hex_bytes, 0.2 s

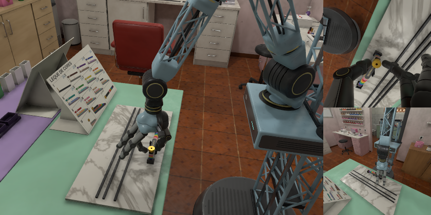R -5 688 742, -1 100 0, -96 -1 -29, 28, tips 0 -27 176, 30 118 162, 0 24 178, -30 118 163. Camera 778, 3 56 83, 100 -5 0

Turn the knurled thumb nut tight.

8008008028007FE4ADF1580083C8018008267E08007CE80E8008227DE
